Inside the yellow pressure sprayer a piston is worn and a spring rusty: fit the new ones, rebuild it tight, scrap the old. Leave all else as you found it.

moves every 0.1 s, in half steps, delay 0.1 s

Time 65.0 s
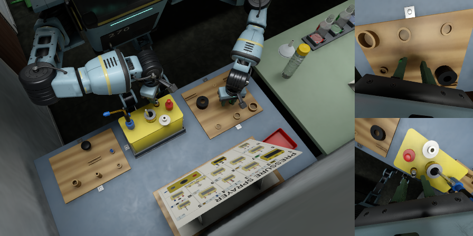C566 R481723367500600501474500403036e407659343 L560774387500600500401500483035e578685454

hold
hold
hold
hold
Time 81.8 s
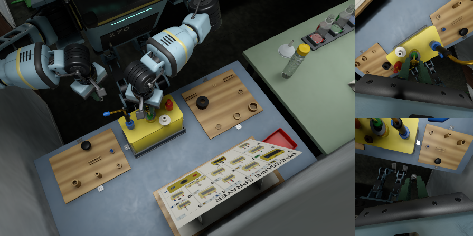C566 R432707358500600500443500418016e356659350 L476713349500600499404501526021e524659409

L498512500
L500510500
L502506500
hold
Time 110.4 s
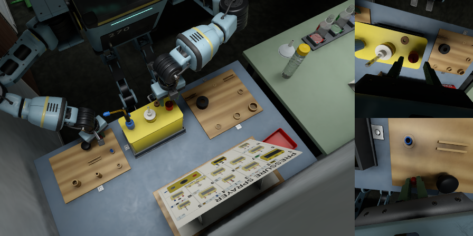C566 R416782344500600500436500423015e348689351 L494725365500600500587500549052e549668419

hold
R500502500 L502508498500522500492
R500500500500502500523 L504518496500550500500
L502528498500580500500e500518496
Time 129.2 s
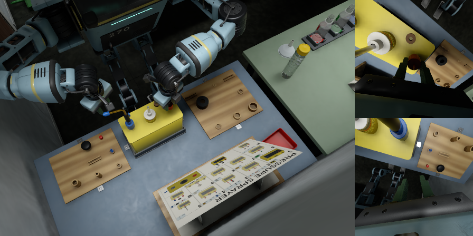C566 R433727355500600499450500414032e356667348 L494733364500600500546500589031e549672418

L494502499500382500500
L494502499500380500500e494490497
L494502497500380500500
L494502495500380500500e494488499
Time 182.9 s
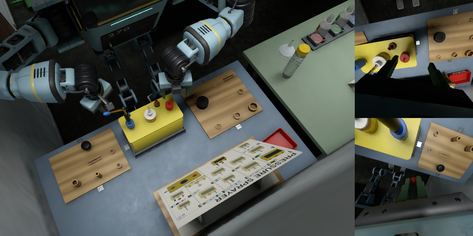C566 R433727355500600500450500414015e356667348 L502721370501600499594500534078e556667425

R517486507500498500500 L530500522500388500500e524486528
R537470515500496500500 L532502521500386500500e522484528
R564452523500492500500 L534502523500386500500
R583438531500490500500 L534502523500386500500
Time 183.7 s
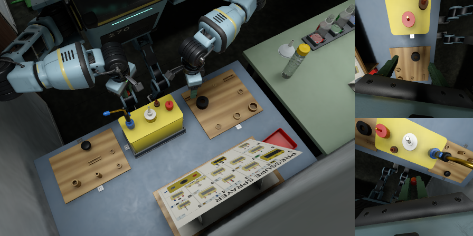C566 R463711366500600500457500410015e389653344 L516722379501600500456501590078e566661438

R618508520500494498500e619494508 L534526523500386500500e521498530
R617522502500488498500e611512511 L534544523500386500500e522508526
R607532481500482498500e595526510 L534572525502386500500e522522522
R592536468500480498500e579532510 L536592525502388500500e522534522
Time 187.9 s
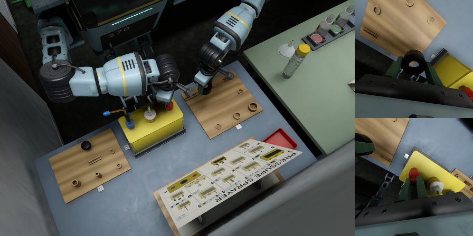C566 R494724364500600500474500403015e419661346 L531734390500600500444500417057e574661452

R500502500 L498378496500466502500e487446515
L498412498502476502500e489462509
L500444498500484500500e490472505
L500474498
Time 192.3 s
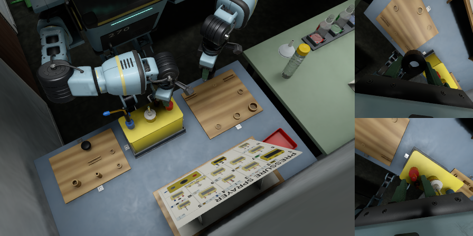C566 R492718365500600500474500403038e416658346 L530710389500600500466500406057e571651455

R410452531502504502500e425464494 L464498479500498500500
R391468517500510502500e403478490 L436494459500496500500
R385486491500516500500e389496489 L411492441500494500500
R383504472502520500500e377510492 L396492432500492500500
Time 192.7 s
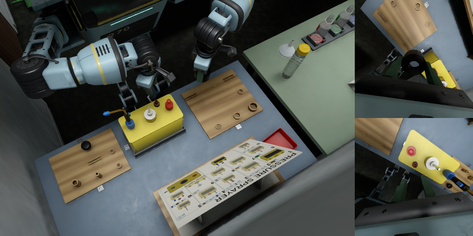C566 R473710369500600500469500405038e396653344 L521709383500600500467500405057e564649443

R384518461502522502500 L392492431500492500500
R392536461500518502500 L394492430500494500500
R401554462500514502500 L394490430498494500500e405494424
R407566464500514502500 L396492432498494500500e402498432
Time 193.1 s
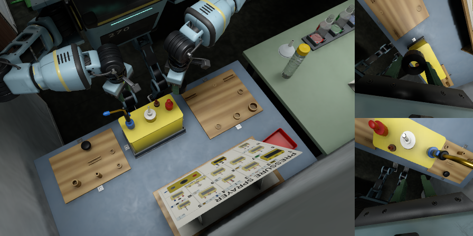C566 R449715361500600500456500410038e370660344 L497707368500600500473500404057e545647425

R411572463500514500500 L400492434498494500500e399504438
R416576461500514500500 L417504447500494500500e414514451
R420578456500516500500 L443518465e441518467
R424580456500518500500 L470538480498498500500e472520480
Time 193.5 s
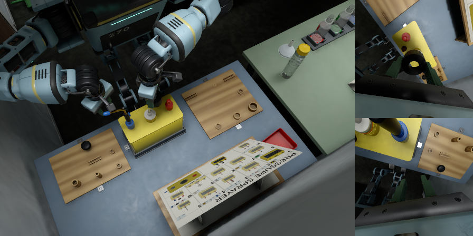C566 R430731352500600501447501415038e350672350 L478707355500600501477501403057e526649414

R428582454500518502500 L491556491e493524487
R432586453498514502500 L500558498
R434590453498510500526 L502548500
R438586455498506500500 L500530500
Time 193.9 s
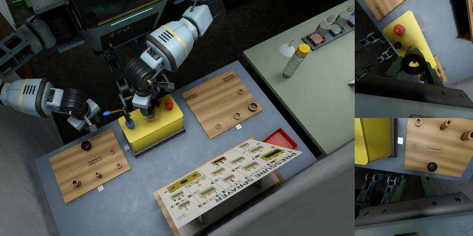C566 R414749342500600501437500422038e339681357 L475718353500600500477500403057e526654411

R442582459
R455568468
R470546476 L502500502
R485524487e500498500
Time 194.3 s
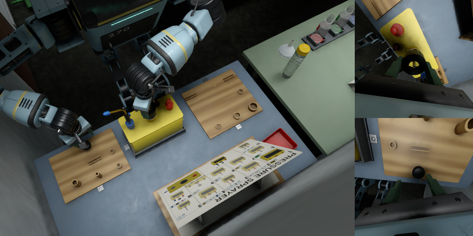C566 R403766334499600501436500423064e335685360 L475721353500600499477499403057e526655411

hold
hold
hold
hold
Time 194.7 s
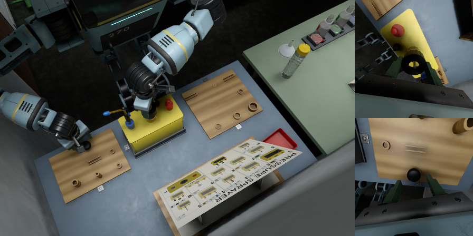C566 R402768333499600500436500423064e335684360 L475721354500600499477500403057e526655411

R500520500500502498500 L500512498
R500542500 L500522498502500500500
R500550500 L500526498
R500540498500500498467 L500520498
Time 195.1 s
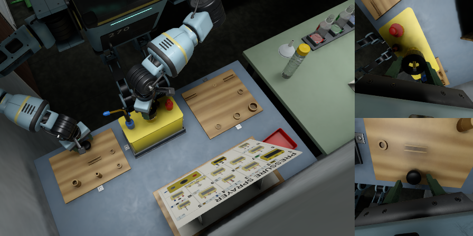C566 R402775333500600500436500423064e337686359 L475724353500600500477500403057e526657410

R500522498 L500516500
R500508500 L500512502
L500512502
L500512500
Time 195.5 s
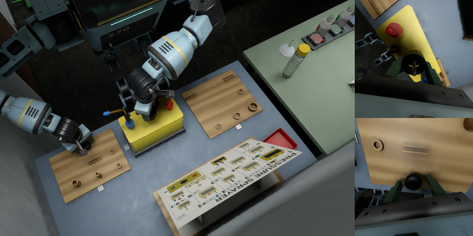C566 R402778333501600500436501423064e337687358 L475727353500600500477500403057e526659410

hold
L500502500
hold
hold
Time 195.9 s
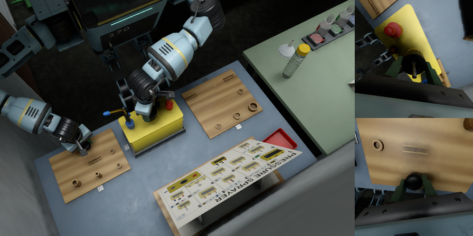C566 R402778333501600500436501423040e337687358 L475728353500600500477500403057e526660410

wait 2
R500474500 L500500502
R504446504 L500502504
R519418516 L500506504
R537402529 L500510502
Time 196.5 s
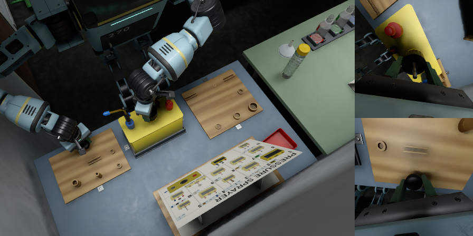C566 R402770334501600500435501424040e335685360 L475729354500600500477500403057e527660410

R549402538e511474489 L502512500
R551416540e524470480 L500512500
R541438533e525480482
R526462520e519486486
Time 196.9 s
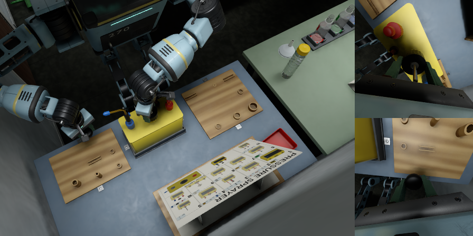C566 R413750341501600500435500424040e338680358 L475731354500600500478500403057e527660410

R513484509e511494493 L500504500
R504496502500500500500
hold
hold
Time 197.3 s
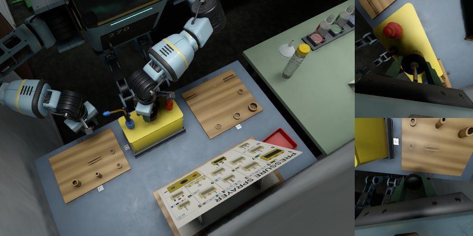C566 R415747343501600500435500424040e339679357 L475731354500600500477500403057e527661410

L498500500
L498498500
L498496498
L498498498
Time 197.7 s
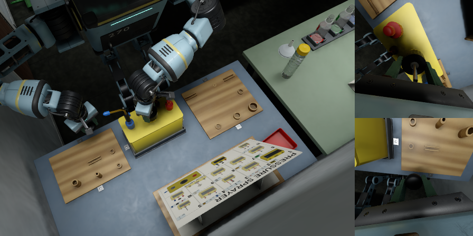C566 R415747343501600500435500424040e339679357 L475730354500600500477500403057e527660409

L500502500
L500506500
L500506500
hold
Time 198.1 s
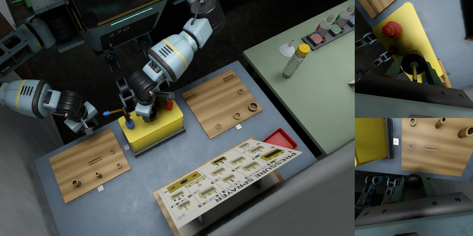C566 R415747343501600500435500424040e339679357 L475731354500600501477501403057e526661409

hold
hold
L500502500
L500504500500508500500
L500504500500546500500e504504502
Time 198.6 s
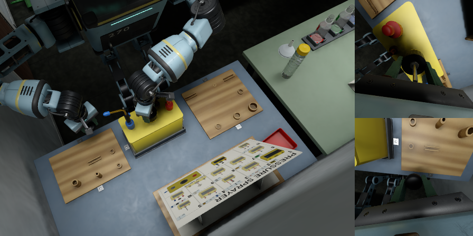C566 R415747343501600500435500424040e339679357 L475732354500600500477500403057e526661409

L500504500500590502500
R500500500 L500504500500610502500e508514499
L500504498500614502500
L500504498500614502500
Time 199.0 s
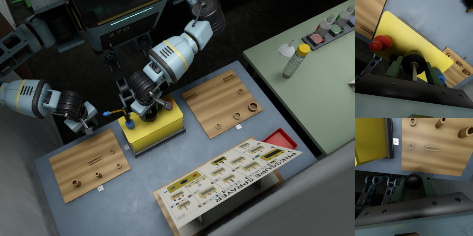C566 R415747343501600500435500424040e339679357 L475732354500600500423500436057e528664409

L500504498500616502500e508522497
L498504498498614502500
L498504498498616502500e506512500
L498504498500614502500
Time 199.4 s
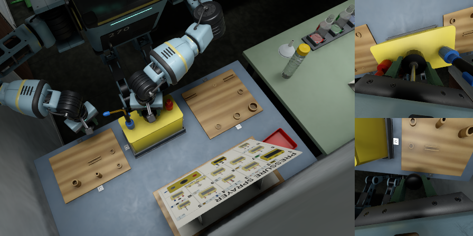C566 R415747343501600500435500424040e339679357 L475732354501600500401501515057e529667408

L498504498500616502500
L498504498500616502500e506518500
L496504500500614502500
L496504500500614502500e504514500
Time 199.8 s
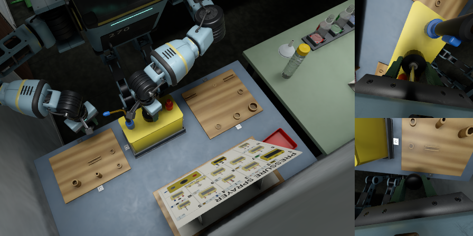C566 R415747343501600500435500424040e339679357 L475732354501600500447501584057e529671408

L496504500500616502500
L496504500502614502500e498508498
L496504500502614502500
L496504502502616502500
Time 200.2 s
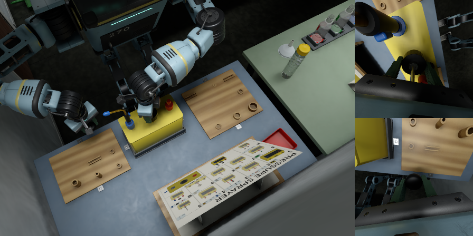C566 R415747343501600500435500424040e339679357 L475732354501600499527500596057e530672408

L496504502502616502500e500510498
L496504502502616502500
L498504502502616502500
L498504502502614500500e500510500
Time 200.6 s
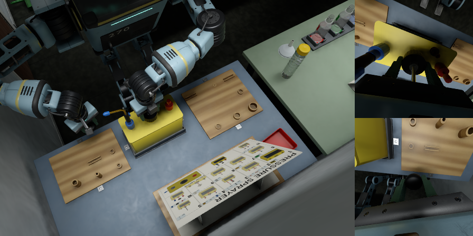C566 R415747343501600500435500424040e339679357 L475732354500600500591500542057e530675408

L498504502500614500500
L498504502500616502500e502508500
L498504502500608500500
L500504502500568500500
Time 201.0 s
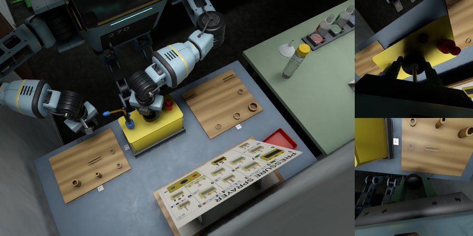C566 R415747343501600500435500424040e339679357 L475732354500600500592500460057e530676408

hold
hold
hold
L500504502500452500510e500494500
